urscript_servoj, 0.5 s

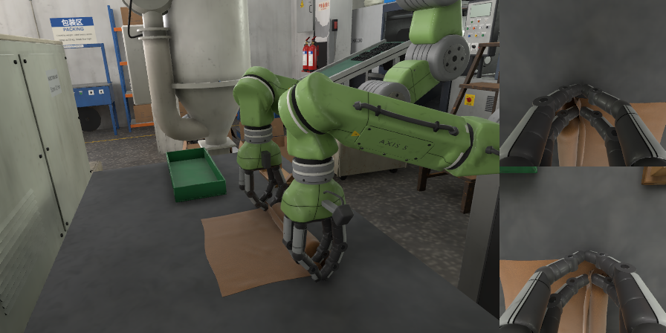R joints -4 -14 61 60 126 136 -51, 488 -178 20, 0 -4 -100, -100 -5 0, 0, tips 18 -2 148, 18 8 148, -18 19 146, -18 3 145. L joints -18 -12 58 61 125 138 -32, 475 78 21, 0 3 -100, 100 5 0, 0, tips 18 4 148, 18 -7 149, -18 -11 149, -18 3 148. Torso joints 733. Base. Camera 675 510 358, -22 -92 -33, -97 25 -5
servoj([-0.0715, -0.2472, 1.0660, 1.0462, 2.2035, 2.3819, -0.8925]) # right
rq_move(255) # right
set_thumb([0.018, -0.002, 0.148]) # right
set_index([0.018, 0.008, 0.148]) # right
set_middle([-0.018, 0.019, 0.146]) # right
set_ring([-0.018, 0.003, 0.145]) # right
servoj([-0.3131, -0.2055, 1.0172, 1.0635, 2.1904, 2.4108, -0.5631]) # left
rq_move(255) # left
set_thumb([0.018, 0.004, 0.148]) # left
set_index([0.018, -0.007, 0.149]) # left
set_middle([-0.018, -0.011, 0.149]) # left
set_ring([-0.018, 0.003, 0.148]) # left
set_torso([0.733])
set_base([0.000, 0.000, 0.0000])

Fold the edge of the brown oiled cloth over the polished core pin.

servoj([-0.0709, -0.2217, 1.0475, 1.0347, 2.2124, 2.3699, -0.8839]) # right
rq_move(195) # right
set_thumb([0.018, -0.022, 0.147]) # right
set_index([0.018, 0.023, 0.147]) # right
set_middle([-0.018, 0.023, 0.147]) # right
set_ring([-0.018, -0.024, 0.147]) # right
servoj([-0.3083, -0.1830, 1.0017, 1.0514, 2.1987, 2.3981, -0.5588]) # left
rq_move(195) # left
set_thumb([0.018, 0.023, 0.146]) # left
set_index([0.018, -0.022, 0.147]) # left
set_middle([-0.018, -0.024, 0.146]) # left
set_ring([-0.018, 0.025, 0.146]) # left
set_base([0.000, 0.000, 0.0001])
